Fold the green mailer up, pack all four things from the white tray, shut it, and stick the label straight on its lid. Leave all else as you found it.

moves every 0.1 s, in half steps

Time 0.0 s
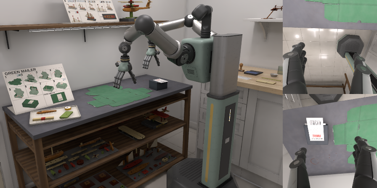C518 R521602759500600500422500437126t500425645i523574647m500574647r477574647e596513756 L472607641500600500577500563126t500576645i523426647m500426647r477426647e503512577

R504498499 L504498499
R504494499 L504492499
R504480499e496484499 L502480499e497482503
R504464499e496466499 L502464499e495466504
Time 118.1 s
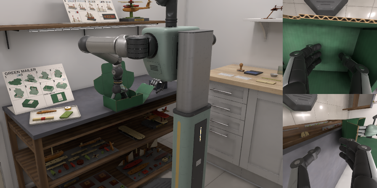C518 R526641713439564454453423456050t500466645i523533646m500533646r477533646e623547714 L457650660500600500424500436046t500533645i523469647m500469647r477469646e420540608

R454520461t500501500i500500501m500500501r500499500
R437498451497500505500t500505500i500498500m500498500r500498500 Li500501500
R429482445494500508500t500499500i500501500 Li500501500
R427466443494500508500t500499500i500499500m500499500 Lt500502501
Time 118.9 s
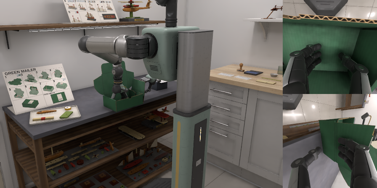C518 R499633692435558451458418460045t500467645i523530647m500530647r477531647e611550720 L457650660500600500423500436046t500533645i523469647m500469647r477469646e421540609

R462480467503500497500i500498500m500498500r500498500e472502510
R467490472506500492500t500502500i500499500m500499500r500499500e466496513
R470494475509500489500t500506499i500499500m500498500r500497500e464494514
R473500476511502487500t500510498i500498500m500497499r500495499
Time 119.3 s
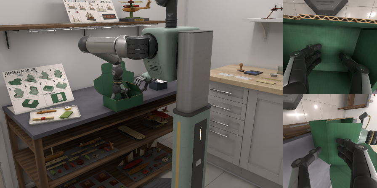C518 R492631687438563453454423457041t500469645i523524645m500527646r477529647e604550722 L457650660500600500423500436047t500533645i523469646m500469646r477469646e420540608

R476504480511502487500t500511498i500498500m500495499r500494499
R486504487508500492500t500499500i500507502m500501500r500500501
R494502493i500510503r500502501 Lt500501501
Rt500494502i500511503
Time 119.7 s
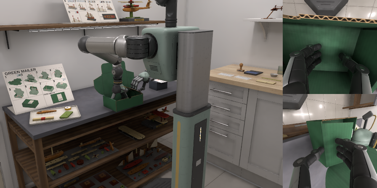C518 R489631685442569457449428453034t500474644i523524645m500526646r477527647e599549724 L457650660500600501423501436047t500533645i523469646m500469646r477469646e420540608

Rt500495502i500509503
R497504497503502495500t500497501i500501501m500499501r500497500 Lt500500501
R497508497515502479500t500499500i500495500m500496501r500495500
R499510496528502465500t500501499
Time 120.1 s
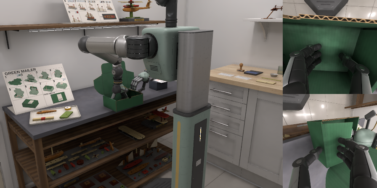C518 R489632684446574460445433451039t500470645i523530648m500527647r477525647e596548725 L457650660500600501423501436047t500533645i523469646m500469646r477469646e420540608

R499514496535504459500t500501500i500493499m500496500
R497516497535504459500t500505499i500496499m500497499r500497499
R495514495534502458500t500515496i500491497m500492497r500493497e357460500
R492514494534502458500t500516496m500492498r500492498e343460487
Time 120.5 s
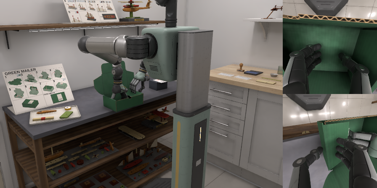C518 R489635684471594482428466439031t500474644i523525646m500523646r477521646e572541727 L457650660500600500423501436046t500533645i523469646m500469647r477469646e420540608

R490516492533504460500t500508498i500496499m500495499r500496499e349470473 Le496510495
R492518494528502465500t500496502i500500501m500502501r500503501e368482464
R493524496522502467500t500494503r500505502e383492457
R495528495517502471500t500494503m500505502r500506502e396492452
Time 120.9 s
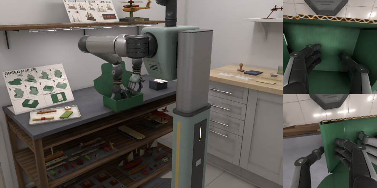C518 R488639684497600503422500437028t500477644i523523646m500522646r477522646e543536720 L457650660500600501423501436046t500533645i523469647m500469647r477469646e421540609

R497530497510500475500r500504501e423494461
R500526500505500482500t500499500e448500471 Lt500501502
R502526499t500501499e470508481
R504524499
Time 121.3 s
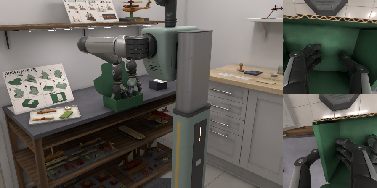C518 R487644684510599509423514438033t500474645i523523646m500525647r477525647e531535713 L457650660500600501424501436045t500532645i523469647m500469647r477469646e421540609

R504520499498500501500
R502516501t500502500i500501501m500499500r500498500 Lt500503501
R501510502499500502500t500505500i500501500m500498499r500494499
hold
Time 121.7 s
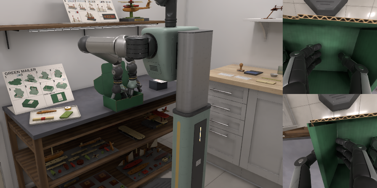C518 R487647684510599508423512437031t500476645i523524647m500525647r477524647e531537713 L457650660500600500423500436046t500532645i523469647m500469647r477469646e421540609

R502500499499500502500t500505500r500500499 Lt500503501
R502500501t500501500i500499500r500499500
R502498501498500501500t500509497i500494499m500494499r500494499
R502498501497500503500t500518492i500489497m500488496r500487496 Lt500503501i500499500
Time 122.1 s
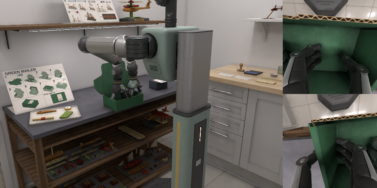C518 R488647684508599507423511437027t500480645i523524647m500524647r477524647e533537714 L457650660500600500423500436046t500532645i523469647m500469647r477469646e421540609

R505496503494500508500t500524488i500486495m500484495r500483494
R507494504489500513500i500487496
R505494505486500516500t500521490i500487496m500485496r500484495
R502492501484500519500i500489497 Lt500503501
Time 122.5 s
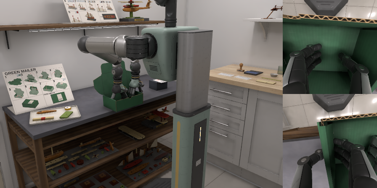C518 R489647685500600499422500437010t500488641i523516645m500516645r477516645e542538719 L457650660500600501423501436046t500533645i523470646m500469646r477470646e420540608

R500490500485500521500t500516493i500491498m500490497r500488497 Lt500503501
R499492498486500518500t500515493i500493498m500492497 Li500498501
R499492498486500518500t500516493i500494498m500492497 Li500497501
R498494499486500518500i500493498r500490497 Lr500498501
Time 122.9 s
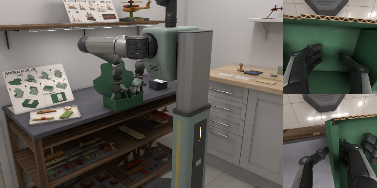C518 R490647685486598489424482438004t500491641i523512644m500512645r477513645e556541724 L457649660501600501423501436046t500533645i523470646m500470646r477470646e420540608

R498494499491500513500m500491497 Lm500498501
Rt500516493i500492498r500489496
Ri500491496m500490496r500488495 Li500496501r500497501
Rt500517492m500489496 Lt500502500
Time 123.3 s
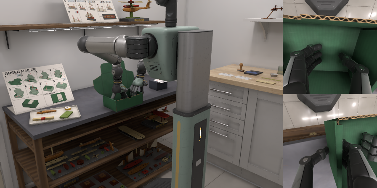C518 R490647685481597485425476439004t500491642i523512645m500512645r477512646e561542725 L457649660501600501423501436046t500533645i523470646m500470646r477470646e420540608

R497494497497500503500t500515493i500492497m500491497r500490496 Li500495502
R499496498486500516500t500511496i500495498m500494498r500493497e550510507 Lt500502501m500497501r500497501
R502498499477500529500t500507498i500497499m500495498r500494498
R502498499475500532500t500505499i500498499m500497499r500495498 Lt500502501r500497501
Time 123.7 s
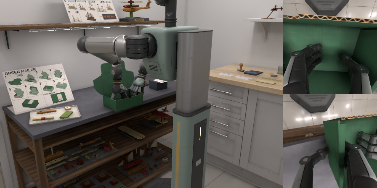C518 R490647685471593476428463441005t500490643i523512645m500512646r477513646e571544727 L457650660501600501424502436046t500533645i523470647m500469647r477469647e420540608

R502498499480500524500t500504499i500499499m500498499r500496498 Lt500502501i500495501
R500502500487500514500t500504499r500496498
R500506500496500507500t500504498i500499499r500497498 Lr500498500
R500510500t500502499m500498498
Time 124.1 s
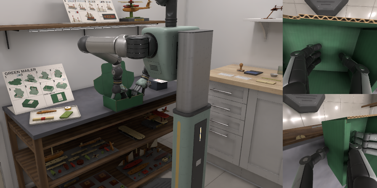C518 R490647686460586468434449446007t500489643i523514646m500514646r477514646e581548726 L457650660501600501423501436047t500533645i523469647m500468647r477468647e420540608

R500516500t500501500 Lm500499500
R499522498m500497499
R499524498t500499501 Lm500499500r500500499
R499528498t500501501i500498500m500498500r500497500 Lm500500501
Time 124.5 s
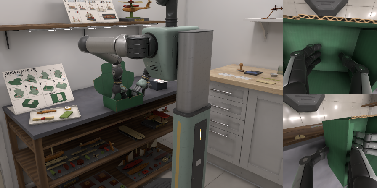C518 R490648686459585468434448446007t500490642i523515646m500515646r477515646e582549726 L457650660501600501423501436048t500533645i523469647m500468647r477467647e420540608

R499532498 Lm500501500r500501500
R501534498t500501501 Li500495500r500501500
R501534498r500496499 Lt500501501
R501534498 Lr500501500
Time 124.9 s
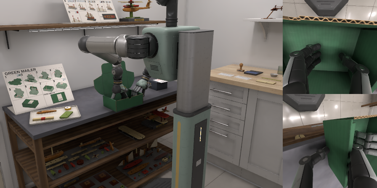C518 R490649686459586468434448445008t500491641i523516646m500516646r477516647e581550726 L457650660500600501423501436048t500533645i523467647m500468647r477468647e420540608

R501532498t500500501i500498499m500497499r500497499
R501526498i500499500m500499500r500499500 Li500499500r500501500
R501516498t500499500i500499500m500499500r500500501e492502500
R501502498i500500501m500501500r500501500 Lt500500501i500500501
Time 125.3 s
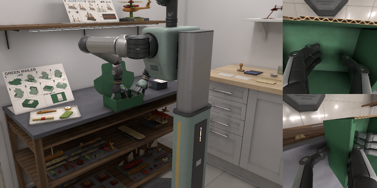C518 R490649686460586468434449445009t500491641i523517646m500517646r477518647e581549726 L457650660500600501423501436048t500533645i523466647m500468647r477469647e421540609

R499490496t500498500i500501500 Li500501501
R499482496501502496500m500501500r500501500 Lm500501500
R499476496506500490500t500498500i500503500m500503500r500503500 Li500502500
R496476495512500482500t500491501i500506500m500506500r500506500
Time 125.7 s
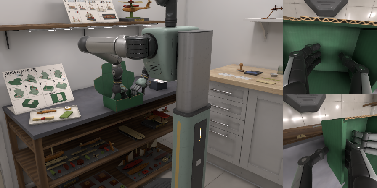C518 R490646686463588470432452445013t500488642i523518646m500518646r477519647e579546727 L457650660501600501423501436047t500533645i523466647m500469647r477469647e420540608

R495478495520500476500t500487502i500505500m500505500r500504500 Li500503500
R493482496526500468500t500489502i500503500m500503500r500503500
R493484496528500465500t500493502e381454483 Li500504500e496510495
R493488498518500476500e417468483 Lt500499501
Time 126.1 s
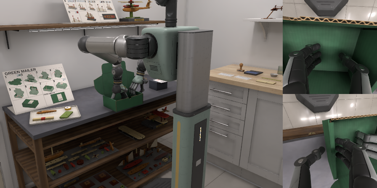C518 R489642686483597486424478439028t500477644i523523646m500523646r477523647e560538725 L457650660501600501423501436047t500533645i523466647m500469647r477469647e420540608

Li500505500
hold
R502500501 Li500505499
hold
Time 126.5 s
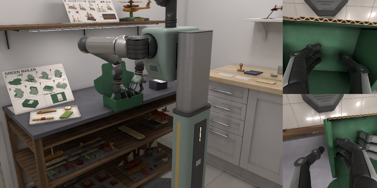C518 R489641686487598489424482438030t500475645i523523646m500523646r477523647e556537724 L457650660500600500423501436046t500533645i523469647m500469647r477469647e420540608

hold
Li500499500
R501502498 Lt500501500i500497501
Lt500501500
